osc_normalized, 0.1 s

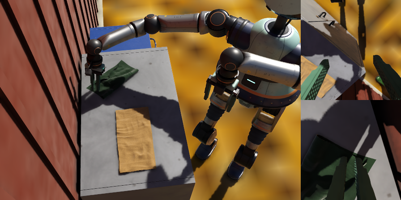R 482 -600 15, 22 4 -97, 31 -95 3, 14. L 408 -40 274, 0 0 -100, 0 100 0, 80. Camera 1048 127 1178, -46 -33 -82, -58 81 0

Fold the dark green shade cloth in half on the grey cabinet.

[0.000, 0.000, 0.000, 0.000, 0.000, 0.000, 0.66, 0.000, 0.000, 0.000, 0.000, 0.000, 0.000, -1.00]
